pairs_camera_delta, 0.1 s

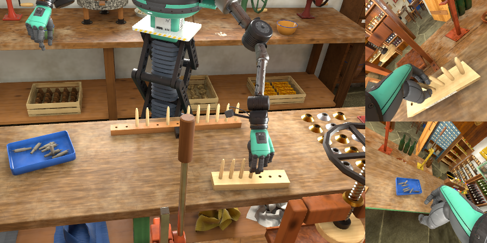R -512 -289 1334, -5 81 59, -22 57 -79, 19, tips 15 23 125, 15 70 125, 6 44 74, -10 41 66, -21 39 59. L 240 157 1223, -5 80 60, -10 -60 79, 10, tips 15 -35 124, 22 -60 124, 4 -60 123, -10 -40 66, -21 -39 60. Base. Camera 913, 6 -81 -59

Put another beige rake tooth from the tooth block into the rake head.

R: position x=+0 y=+0 z=+0 grip=-1 thumb thumb_x=+0 thumb_y=+0 thumb_z=+0 index index_x=+0 index_y=+0 index_z=+0 middle middle_x=+0 middle_y=-1 middle_z=+0 ring ring_x=+0 ring_y=+1 ring_z=+0 little little_x=+0 little_y=+0 little_z=+0 | L: position x=+0 y=+0 z=+0 grip=-10 thumb thumb_x=+1 thumb_y=-7 thumb_z=-1 index index_x=+0 index_y=+5 index_z=-2 middle middle_x=+0 middle_y=+5 middle_z=-2 ring ring_x=+0 ring_y=+0 ring_z=+0 little little_x=+0 little_y=+0 little_z=-1 | base forward=+0 left=+0 turn_left=+0.0
